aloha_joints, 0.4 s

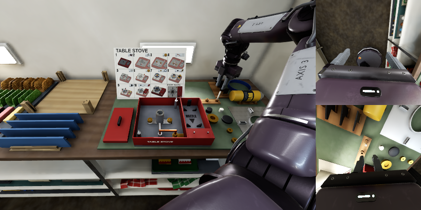R joints -21 129 -19 70 -59 49 3, 385 -658 146, 0 1 -100, -99 14 0, 26. L joints 8 130 -13 117 -68 34 -19, 354 447 163, 0 0 -100, 71 -71 0, 110. Torso joints 622. Base. Head -36 43. Camera 121 -49 538, 59 -43 -68, -59 -81 0
[0.139, 2.273, -0.223, 2.039, -1.181, 0.590, -0.328, 1.00, -0.364, 2.255, -0.327, 1.229, -1.037, 0.851, 0.060, 0.24, 0.622, 0.000, 0.000, 0.000, -0.627, 0.751]

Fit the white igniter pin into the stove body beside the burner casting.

[0.140, 2.273, -0.224, 2.039, -1.181, 0.590, -0.329, 1.00, -0.498, 2.232, -0.322, 1.096, -0.964, 0.914, -0.003, 0.24, 0.622, 0.000, 0.000, 0.000, -0.627, 0.751]
